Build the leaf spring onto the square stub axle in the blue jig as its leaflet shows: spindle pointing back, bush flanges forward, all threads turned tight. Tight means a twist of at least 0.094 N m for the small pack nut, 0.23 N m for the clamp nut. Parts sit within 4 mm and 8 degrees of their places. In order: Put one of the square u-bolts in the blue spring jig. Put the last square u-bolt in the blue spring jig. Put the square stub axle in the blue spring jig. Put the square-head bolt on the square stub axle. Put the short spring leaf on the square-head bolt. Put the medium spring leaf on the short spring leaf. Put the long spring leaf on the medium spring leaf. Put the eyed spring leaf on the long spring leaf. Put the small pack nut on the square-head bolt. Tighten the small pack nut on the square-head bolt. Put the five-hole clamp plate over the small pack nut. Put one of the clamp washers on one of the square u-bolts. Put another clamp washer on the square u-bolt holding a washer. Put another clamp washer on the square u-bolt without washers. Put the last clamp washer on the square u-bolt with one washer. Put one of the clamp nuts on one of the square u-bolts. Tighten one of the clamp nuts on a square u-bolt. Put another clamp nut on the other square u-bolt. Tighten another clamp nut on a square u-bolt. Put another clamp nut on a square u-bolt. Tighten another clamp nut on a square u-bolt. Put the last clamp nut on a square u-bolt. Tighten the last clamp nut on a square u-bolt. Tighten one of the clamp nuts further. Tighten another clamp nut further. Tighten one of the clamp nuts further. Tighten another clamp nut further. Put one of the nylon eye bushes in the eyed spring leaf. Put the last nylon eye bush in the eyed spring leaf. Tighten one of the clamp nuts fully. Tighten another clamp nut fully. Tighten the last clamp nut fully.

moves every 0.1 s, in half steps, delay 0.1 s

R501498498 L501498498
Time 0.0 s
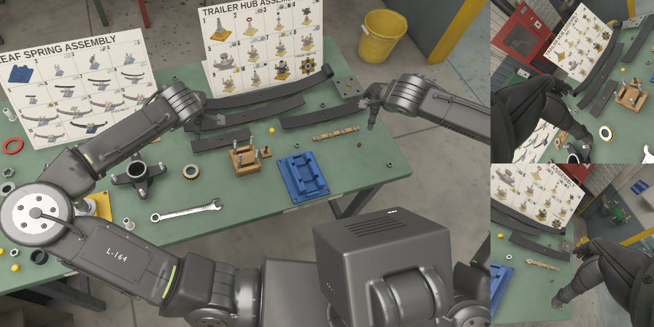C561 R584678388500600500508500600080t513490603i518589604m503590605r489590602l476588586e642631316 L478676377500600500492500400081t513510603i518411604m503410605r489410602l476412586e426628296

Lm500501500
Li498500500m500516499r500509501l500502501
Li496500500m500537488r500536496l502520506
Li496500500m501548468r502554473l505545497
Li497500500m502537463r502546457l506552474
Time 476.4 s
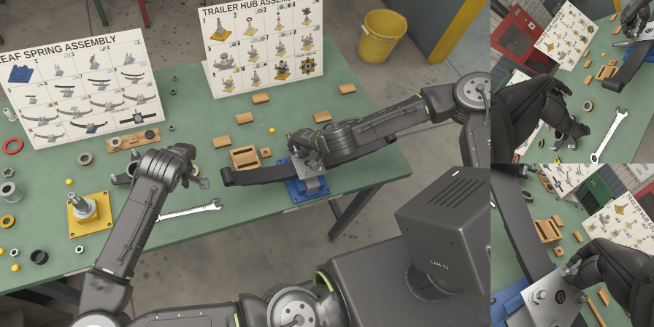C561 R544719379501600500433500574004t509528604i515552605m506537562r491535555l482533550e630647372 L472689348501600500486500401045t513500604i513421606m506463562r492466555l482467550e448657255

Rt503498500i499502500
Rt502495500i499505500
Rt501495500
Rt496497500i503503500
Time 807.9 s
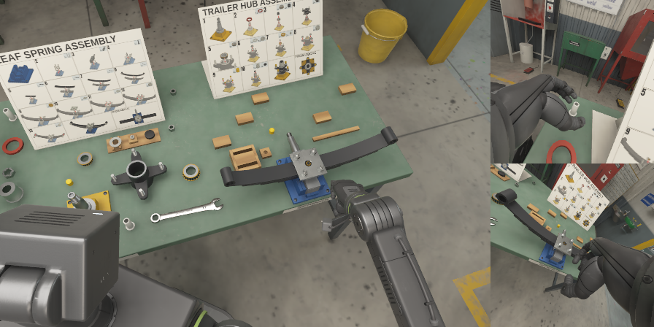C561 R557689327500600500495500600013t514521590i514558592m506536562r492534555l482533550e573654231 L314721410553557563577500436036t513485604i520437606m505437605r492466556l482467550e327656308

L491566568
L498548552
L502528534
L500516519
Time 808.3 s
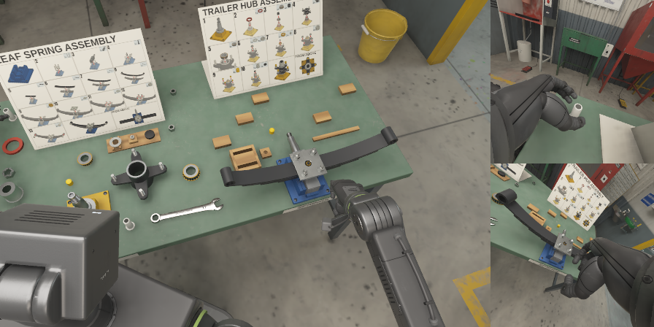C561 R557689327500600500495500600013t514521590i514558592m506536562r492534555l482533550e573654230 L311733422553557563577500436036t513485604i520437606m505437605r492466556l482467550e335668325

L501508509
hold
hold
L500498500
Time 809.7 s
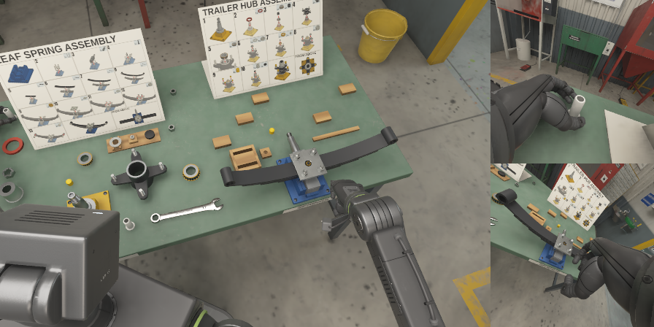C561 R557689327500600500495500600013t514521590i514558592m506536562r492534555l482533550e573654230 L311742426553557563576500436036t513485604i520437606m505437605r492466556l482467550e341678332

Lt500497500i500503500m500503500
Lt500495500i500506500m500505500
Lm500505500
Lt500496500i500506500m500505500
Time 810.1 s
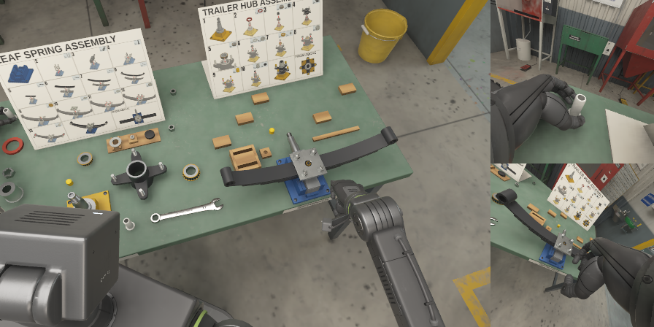C561 R557689327500600500495500600013t514521590i514558592m506536562r492534555l482533550e573654230 L311742426553557563577500436029t513482604i520440606m505440605r492466556l482467550e341678332

Lt500496500i500506500m500505500
Lt500496500i500506500m500505500
Lt500496500i500506500m500505500
Lt500496500i500506500m500505500
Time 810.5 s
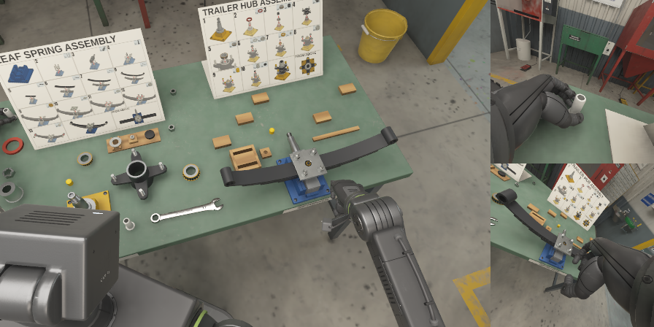C561 R557689327500600500495500600013t514521590i514558592m506536562r492534555l482533550e573654230 L311742426553557563577500436020t513478604i520446606m505445605r492466556l482467550e341678332

Lt500496500i500506500m500505500
Lt500501500i500502500m500505500
Lt500496499i499503499m500501499
Lt500493498i499504498m500501498r500500498l500500498
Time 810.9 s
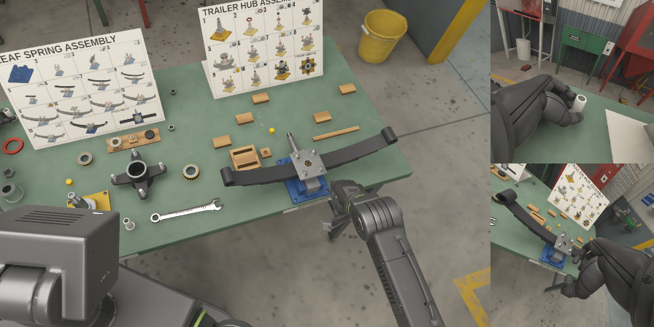C561 R557689327500600500495500600013t514521590i514558592m506536562r492534555l482533550e573654230 L311742426553557563577500436015t513478605i520451606m505450606r492466556l482467550e341678332

Li499503499
Lt501492498i500504499m500502499r500500497
L501496498m500503500l501500498
L501490498t501493499r500500498
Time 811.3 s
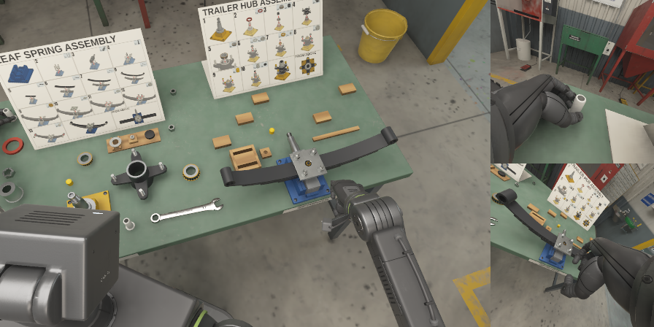C561 R557689327500600500495500600013t514521590i514558592m506536562r492534555l482533550e573654230 L311742426553557563577500436014t512476604i520451606m505449605r492466553l482467548e341678332

L501482498r500499498
L501476496
L501476496
L501480498r500499499l500499499
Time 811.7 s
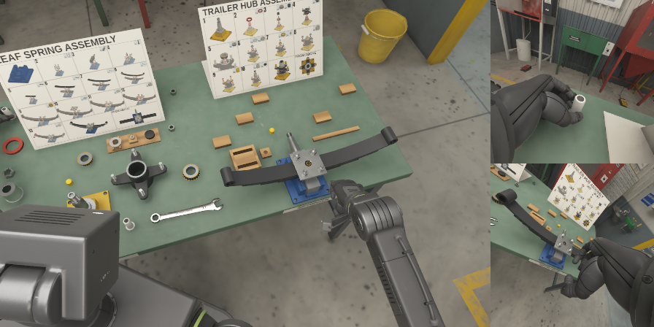C561 R557689327500600500495500600013t514521590i514558592m506536562r492534555l482533550e573654230 L311740426553557563577500436013t512476605i521451606m505449606r492466551l483467547e340676331

hold
L501494498
L501496498
hold
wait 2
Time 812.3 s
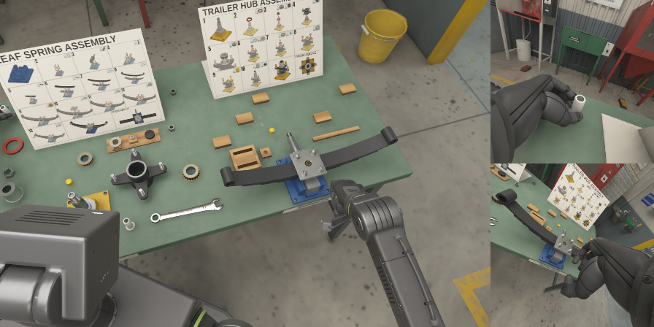C561 R557689327500600500495500600013t514521590i514558592m506536562r492534555l482533550e573654230 L311738426553557563577500436013t512476605i521451606m505449606r492465550l482466546e339674330

L495496477503500499500
L490490457503500497500
L486470437505500497500
L490448426504500499500
L501428416496500501500
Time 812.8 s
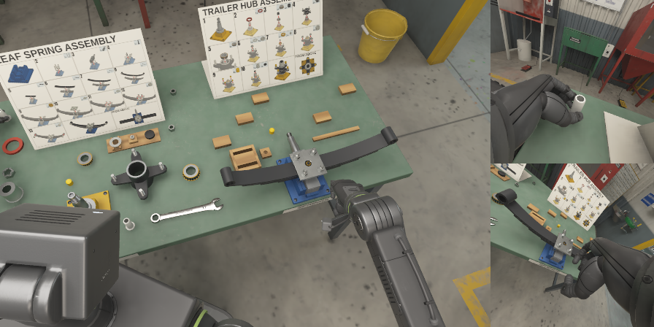C561 R557689327500600500495500600013t514521590i514558592m506536562r492534555l482533550e573654230 L310737421553556564577500436013t512476605i521451606m505449606r492465550l482466546e335670326

L518422411485498502500
L532440405473494498500t502493498m500504498
L541468402466492494500
L556498402462492486500
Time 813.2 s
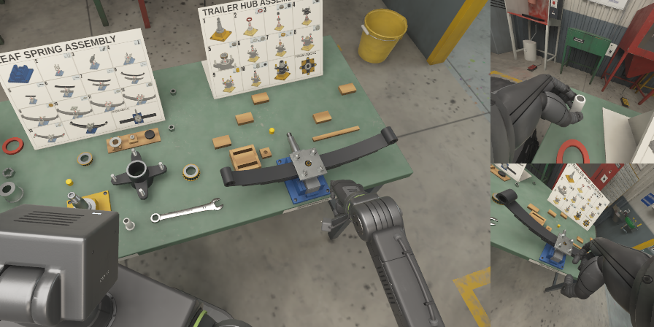C561 R557689327500600500495500600013t514521590i514558592m506536562r492534555l482533550e573654231 L310725405551560561579496438013t513476605i521451606m505449606r492465550l482466546e328654309

L569516408462492482500
L587526423465496477500
L606530437469498473500
L619528454474502471500e510466514
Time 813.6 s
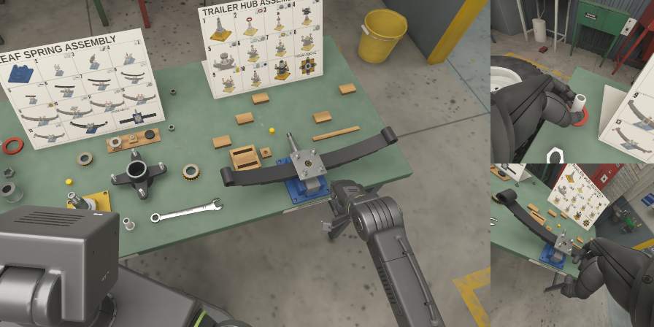C561 R557689327500600500495500600013t514521590i514558592m506536562r492534555l482533550e573654231 L321726389554567550580475446013t514476605i521451606m505450605r492465550l482466546e327644298

L627520469478506470500e512470527
L631514483480510471500
L631506491484514472500e509486532
L631498497488516473500e503506524
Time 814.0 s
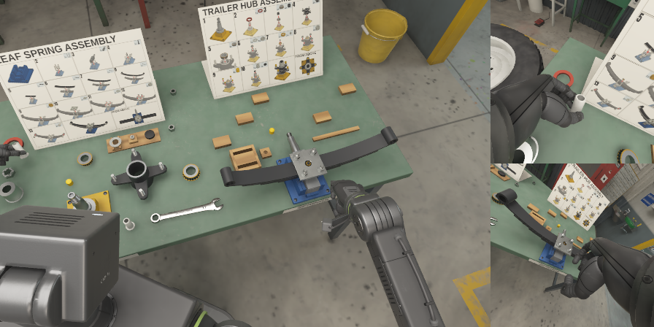C561 R557689327500600500495500600013t514521590i514558592m506536562r492534555l482533550e573654231 L342730383566563540573455449013t514476605i521451606m505450605r492465550l482466546e328640301

L632492500489518474500e498518518
L635484503489520476500e496528518
L637478503491520476500e496530518
L634472502493522477500e498532520
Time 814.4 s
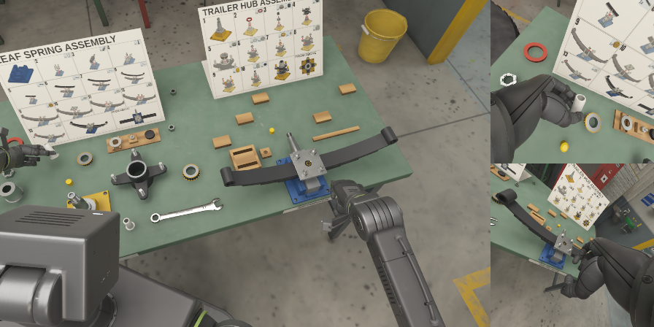C561 R557689327500600500495500600013t514521590i514558592m506536562r492534555l482533550e573654231 L365728383579555528560440447013t514476605i521451606m505450605r492465550l482466546e329641305

L628470500493522477500e500528525
L625466497492524479500
L622466492492524479500
L621462490493524481500
